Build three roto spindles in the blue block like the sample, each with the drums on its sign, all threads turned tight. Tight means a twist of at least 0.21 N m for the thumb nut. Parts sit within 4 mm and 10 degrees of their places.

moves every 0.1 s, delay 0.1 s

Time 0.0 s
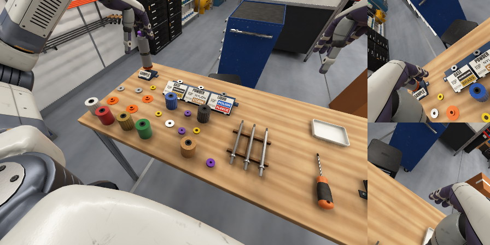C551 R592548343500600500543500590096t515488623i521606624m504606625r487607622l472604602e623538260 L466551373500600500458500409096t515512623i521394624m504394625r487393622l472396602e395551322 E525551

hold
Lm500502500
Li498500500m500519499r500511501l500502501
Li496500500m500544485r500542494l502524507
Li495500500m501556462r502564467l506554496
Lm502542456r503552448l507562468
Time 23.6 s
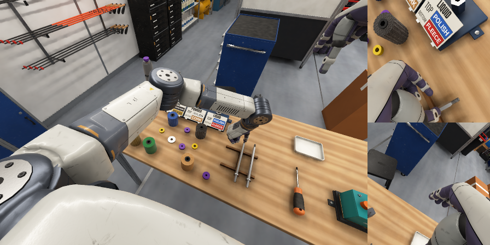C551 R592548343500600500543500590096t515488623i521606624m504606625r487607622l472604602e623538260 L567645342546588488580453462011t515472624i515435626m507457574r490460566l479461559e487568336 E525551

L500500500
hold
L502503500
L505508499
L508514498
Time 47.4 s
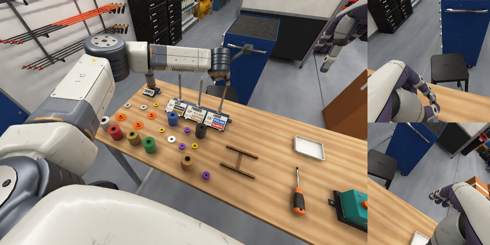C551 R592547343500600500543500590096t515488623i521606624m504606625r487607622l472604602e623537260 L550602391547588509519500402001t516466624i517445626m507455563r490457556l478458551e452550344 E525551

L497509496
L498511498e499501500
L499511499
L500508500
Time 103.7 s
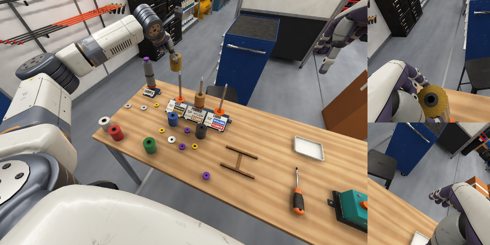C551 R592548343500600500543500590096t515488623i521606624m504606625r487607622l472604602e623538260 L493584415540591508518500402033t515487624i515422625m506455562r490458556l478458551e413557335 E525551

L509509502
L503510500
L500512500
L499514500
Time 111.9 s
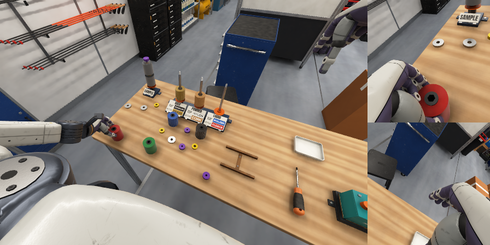C551 R592548343500600500543500590096t515488623i521606624m504606625r487607622l472604602e623538260 L415646356538591516538500408032t515485624i515421625m506457571r490460563l479461557e370547277 E525551

L511482502m500500497r500500497l500500498
L523477505500499500500i502519497m500500497r500500497l500500498
L536475508500498500500
L546476509499497500500m500500497r500499497l500499498
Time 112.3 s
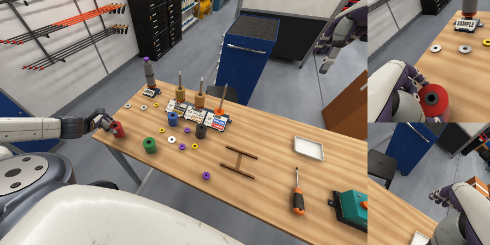C551 R592548343500600500543500590096t515488623i521606624m504606625r487607622l472604602e623538260 L420639357538591516539500408031t515485624i515421625m506456567r490460560l479461554e370544277 E525551

L549477510
L550477511500498500500
L550477511500497500500m500499498r499499499l500499499
L550476511500497500500
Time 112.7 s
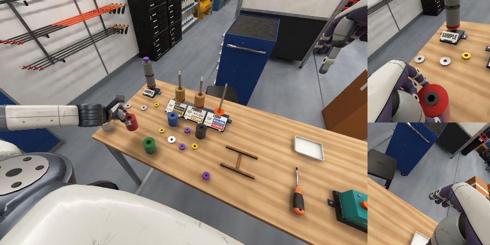C551 R592548343500600500543500590096t515488623i521606624m504606625r487607622l472604602e623538260 L440629361537591517542500409031t515485624i515421625m506456564r490459557l479460552e372548287 E525551

L550477511500498500500
L550477511500498500500r500498499l500499499
L550477511500498500500
L549477511500497500500e534509545
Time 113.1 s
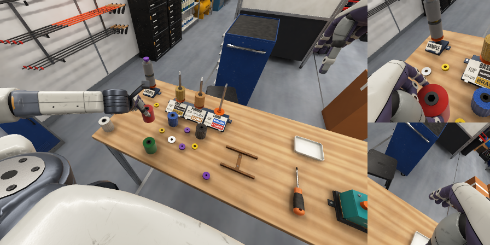C551 R592548343500600500543500590096t515488623i521606624m504606625r487607622l472604602e623538260 L462619366536591518546500411032t515485624i515421625m506455563r490458556l478459551e381556304 E525551

L549477511e538508543
L549476511501498500500e542504541
L549478510500497500500
L549477510500497500500
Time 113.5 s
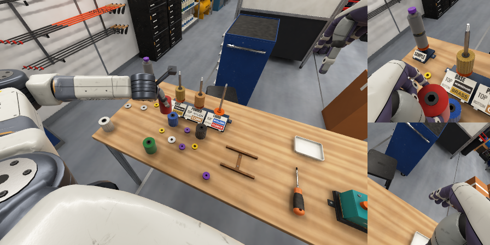C551 R592548343500600500543500590096t515488623i521606624m504606625r487607622l472604602e623538260 L483609371535591520549500413032t515485624i515421625m506455563r490457556l478458550e397559323 E525551

L550477510500498500500
L550477511501498500500
L549477511501498500500
L549476510500497500500e554489520
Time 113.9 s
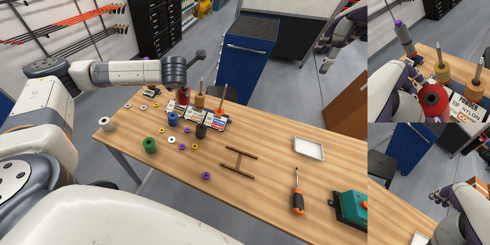C551 R592548343500600500543500590096t515488623i521606624m504606625r487607622l472604602e623538260 L504599375534591521552500415032t515485624i515421625m506455563r490457556l478458550e418559337 E525551

L550476510500497500500
L550476510
L549477510500498499500
L544479510501497499500
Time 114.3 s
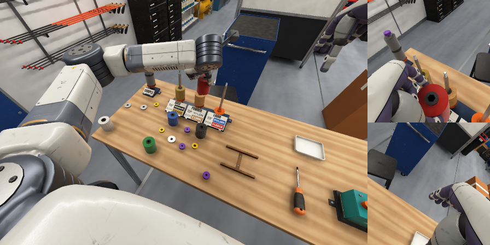C551 R592547343500600500543500590096t515488623i521606624m504606625r487607622l472604602e623537260 L525588380533592522555500417032t515485624i515421625m506455563r490457556l478458550e441554343 E525551

L538483510501498500500
L528489508e530490499
L515495505
L505499503
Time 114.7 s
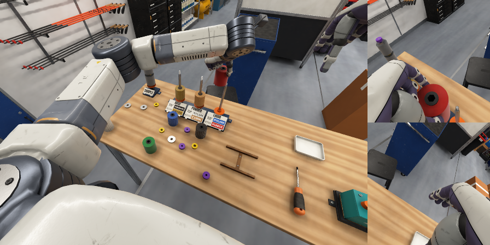C551 R592548343500600500543500590096t515488623i521606624m504606625r487607622l472604602e623538260 L541582384533592523557500418032t515485624i515421625m506455563r490457556l478458550e458551344 E525551

hold
hold
L500499500
hold
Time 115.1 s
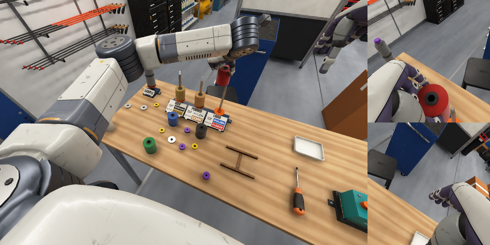C551 R592548343500600500543500590096t515488623i521606624m504606625r487607622l472604602e623538260 L543582385533591524557500418032t515485624i515421625m506455563r490457556l478458550e460550344 E525551

hold
L504502502
L509504506500502500500
L514507509500503500500
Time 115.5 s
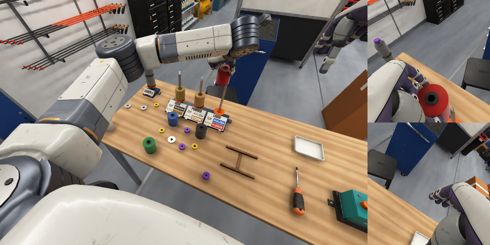C551 R592548343500600500543500590096t515488623i521606624m504606625r487607622l472604602e623538260 L544582385533591524557500418032t515485624i515421625m506455563r490457556l478458550e461550344 E525551

L516508511500504500500
L513508508
L508508504
L503510501
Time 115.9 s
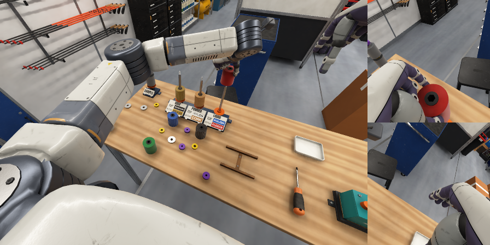C551 R592548343500600500543500590096t515488623i521606624m504606625r487607622l472604602e623538260 L549585389534592522554500416032t515485624i515421625m506455563r490457556l478458550e465552343 E525551

L500512500
L499514500
L500517500
L500523500e499507500
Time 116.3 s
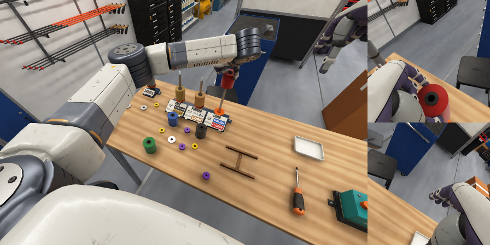C551 R592548343500600500543500590096t515488623i521606624m504606625r487607622l472604602e623538260 L550590389534591522554500416032t515485624i515421625m506455563r490457556l478458550e466555343 E525551

L500531500
L500540500
L500547500
L500550500
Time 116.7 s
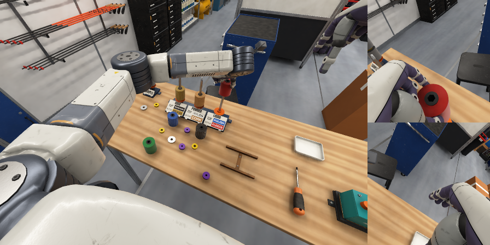C551 R592548343500600500543500590096t515488623i521606624m504606625r487607622l472604602e623538260 L550603390534591522554500416032t515485624i515421625m506455563r490457556l478458550e466561343 E525551

L500550500e503521496
L500544499
L500536499
L500523499
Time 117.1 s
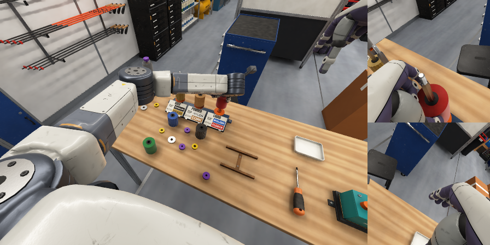C551 R592548343500600500543500590096t515488623i521606624m504606625r487607622l472604602e623538259 L550624389534591522553501416032t515485624i515421625m506455563r490457556l478458550e467570341 E525551

L500511499
L500503500
hold
hold
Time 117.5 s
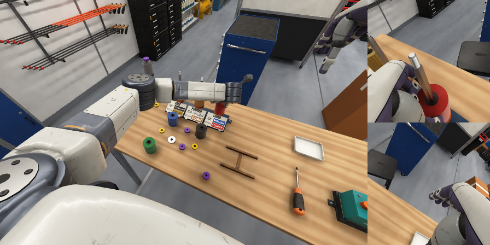C551 R592548343500600500543500590096t515488623i521606624m504606625r487607622l472604602e623538259 L550630389534591522554501416032t515485624i515421625m506455563r490457556l478458550e467574340 E525551

hold
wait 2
L500499499
hold
hold
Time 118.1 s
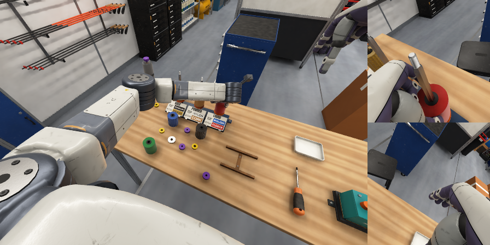C551 R592548343500600500543500590096t515488623i521606624m504606625r487607622l472604602e623538259 L550630389534591522554501416032t515485624i515421625m506455563r490457556l478458550e467574340 E525551

hold
Lt501490499i501510499
Lt499500500i500501500
Lt500502500i500498500
Lt500504500i500496500
Lt501511500i500490500m500501503r500501502l500501501
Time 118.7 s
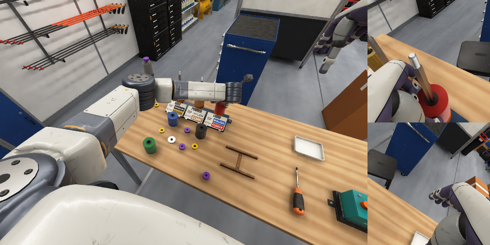C551 R592548343500600500543500590096t515488623i521606624m504606625r487607622l472604602e623538260 L550630389534591522554500416035t514487624i515419625m506455563r490457556l478458550e467574340 E525551

Lt501511500i500489500m500501506r500504504l501502505
L500500500t501507500i500494500m500500507r500501505l500502504
Li500499500m500500506r500501503l501501506
Lm500500505r500499504
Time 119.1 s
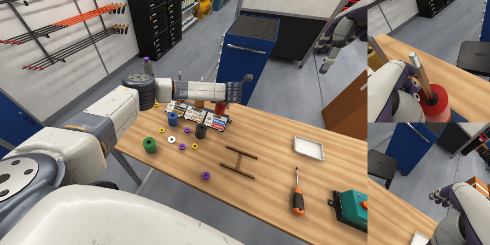C551 R592548343500600500543500590096t515488623i521606624m504606625r487607622l472604602e623538260 L550630389534591522554500416049t515497624i515408625m506456568r490459559l478460554e467574340 E525551

L498499499i500501500m500500504l501501504
L493494496r500499503
L486488492r500500502
L480486486l500500501
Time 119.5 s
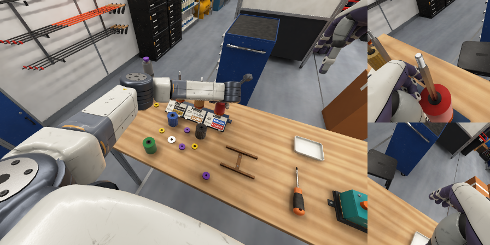C551 R592548343500600500543500590096t515488623i521606624m504606625r487607622l472604602e623538260 L548628388534591522554500416049t515497624i515410625m506456574r490458564l479461559e465573341 E525551

L475489480499501500500r500501501e472493504
L472497472r500501501e470495503
L470508464499501501500
L469517459499501502500r500501501
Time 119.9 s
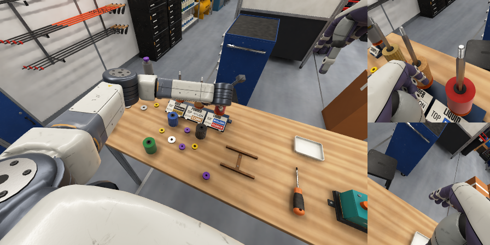C551 R592548343500600500543500590096t515488623i521606624m504606625r487607622l472604602e623538260 L538625378534591521553500415049t515497624i515410625m506456574r490459565l479461560e454571342 E525551

L469520458499502502500
L469522457498502502500e475511494
L469521457498502502500e477509494
L469521457e479510493
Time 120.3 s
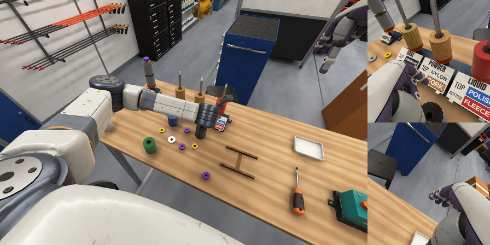C551 R592548343500600500543500590096t515488623i521606624m504606625r487607622l472604602e623538260 L524634360532593519551500414049t515497624i515410625m506456574r490460566l479461560e442576340 E525551

L469521456499501502500e480513492
L471520460498501502500e483512492
L477519467498501502500e487511493
L484516476e493510494
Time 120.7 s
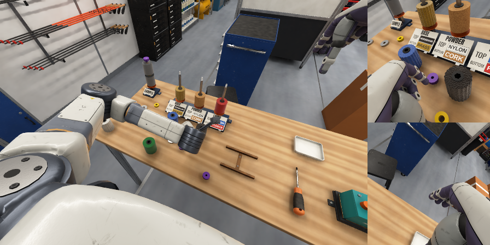C551 R592548343500600500543500590096t515488623i521606624m504606625r487607622l472604602e623538260 L512642342531594517549500413049t515497624i515410625m506456574r490460566l479461560e434581337 E525551

L494511488500501501500
L499507497
hold
hold
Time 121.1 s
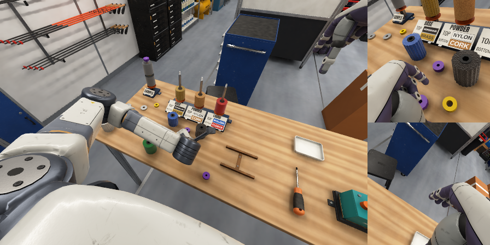C551 R592548343500600500543500590096t515488623i521606624m504606625r487607622l472604602e623538260 L509646338530594517548500412049t515497624i515410625m506456574r490460566l479461560e432584335 E525551

hold
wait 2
L501500501
hold
hold
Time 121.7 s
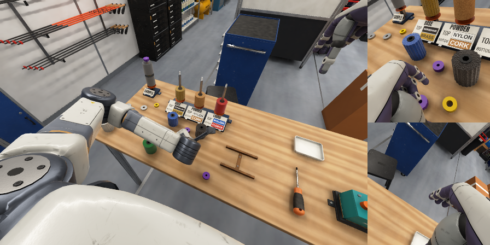C551 R592548343500600500543500590096t515488623i521606624m504606625r487607622l472604602e623538260 L509646338530594516548500412049t515497624i515410625m506456574r490460566l479461560e432584335 E525551

hold
L505509503t500488500i500512500
L510518506
L512523508t500489500i500511500
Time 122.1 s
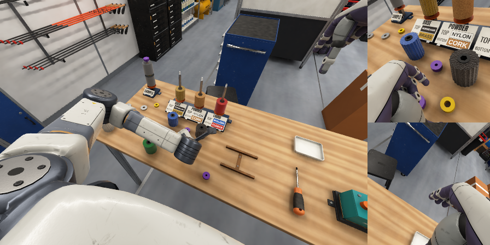C551 R592548343500600500543500590096t515488623i521606624m504606625r487607622l472604602e623538260 L510649339530594516548500412041t515492625i515416626m506456574r490460566l479461560e433585336 E525551

L511523507t500499500i500502500e511508499
L508519505t500493499i500508499m500500499r500499499l500500499e509506499
L504512503t500498500i500502500m500500501r500499500l501500500e505504499
Lt500501500
